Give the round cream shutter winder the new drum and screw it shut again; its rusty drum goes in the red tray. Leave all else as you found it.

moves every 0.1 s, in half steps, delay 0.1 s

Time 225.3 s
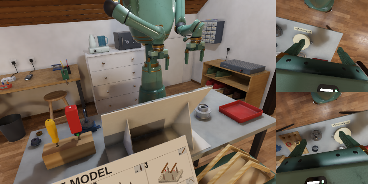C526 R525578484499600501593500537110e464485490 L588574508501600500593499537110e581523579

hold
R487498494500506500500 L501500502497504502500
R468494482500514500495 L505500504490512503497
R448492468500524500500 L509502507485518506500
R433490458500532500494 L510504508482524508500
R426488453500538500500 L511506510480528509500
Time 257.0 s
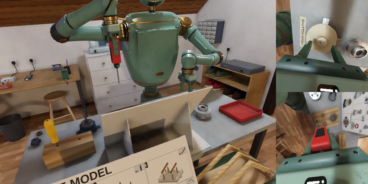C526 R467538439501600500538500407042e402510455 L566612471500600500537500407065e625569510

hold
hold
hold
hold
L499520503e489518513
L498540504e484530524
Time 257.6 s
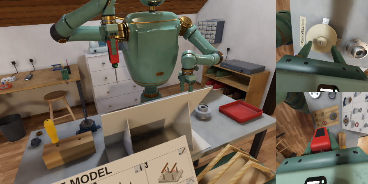C526 R465537439500600500537500407042e401510456 L566612471500600500537500407065e625569511

L499544505e484528524
L500532504e490518518
L500518504500500500500e493510511
hold
L500500500
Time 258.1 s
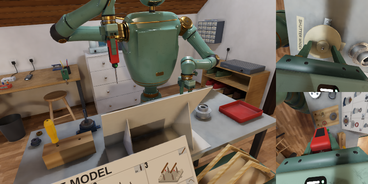C526 R465537439500600500537500407042e401510456 L566621472500600500537500407065e622575516

L500500500500500500460
L500500500500500500460
L501498502500500500460
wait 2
L500500500500500500460
L499500503500500500461
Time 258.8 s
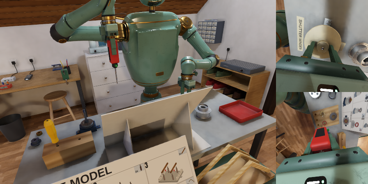C526 R465537439500600500537500407042e401510456 L566620471500600500537500407039e622574516

hold
hold
hold
L500496500
L500492500
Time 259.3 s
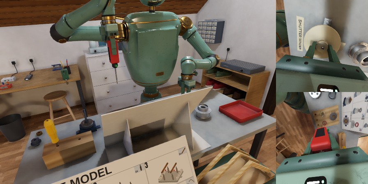C526 R465537439500600500537500407042e401510456 L566620471500600500537500407039e622574516

L500492500
L500494500
L498494501
L499494503
L501492502
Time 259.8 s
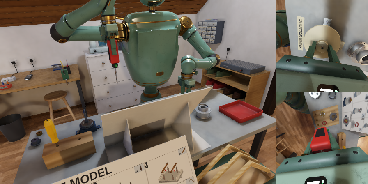C526 R465537439500600500537500407042e401510456 L566619471500600500537500407039e622574515

L500488500
L500480500
L500472500
L503456501
L504444502
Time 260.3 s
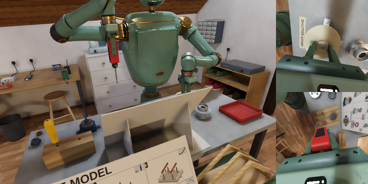C526 R465537439500600500537500407042e401510456 L566614471500600500537500407039e624571513

L517450509
L537464515e533474513
L566484526e545486552
L590498535e554488584
L605506540
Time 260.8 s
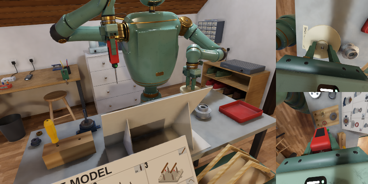C526 R465537439500600500537500407042e401511456 L579605476499600500537500407039e635563519

L606508542
L602512539
L592520534
L568542525
L537562515
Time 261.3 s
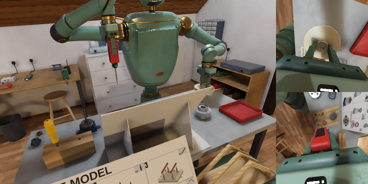C526 R465537439500600500537500407042e401510456 L603610485499600500537501407039e645557543

L516564507e483528526
L503554501
L500538500
L498524501
L498512501
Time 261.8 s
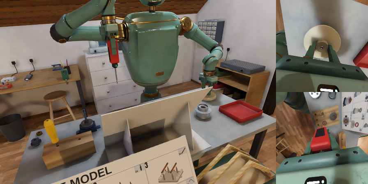C526 R465537439500600500537500407042e401510456 L604623486500600500537500407039e641562547

hold
L500502500
hold
L500500500500500500500
hold
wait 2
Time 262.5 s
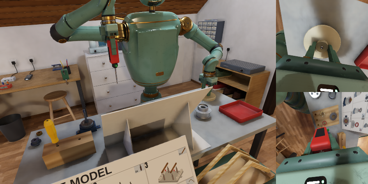C526 R465537439500600500537500407042e401510456 L604623486500600501536501407039e641562547

L501500502500500500521
hold
hold
hold
L498496501
L500476500497498499500
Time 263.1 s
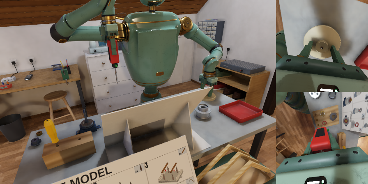C526 R465537439500600500537500407042e401510456 L604623486499600501536501407060e641562547

L499452498
L494430497
L481422495
L456440484
L426472474500500500497
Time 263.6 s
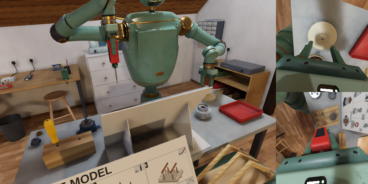C526 R465537439500600500537500407042e401510456 L600608484500600500537500407060e644557541

L404492464
L399500462502502499496e449540402
L396504462e440536403
L397504463e437528409
L415510471
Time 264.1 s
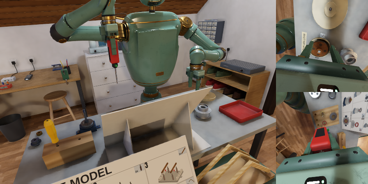C526 R465537439500600500537500407042e401510456 L577608476501600501537500407056e634565521

L437516479
L465522488
L486524496
L498518501
L501508502
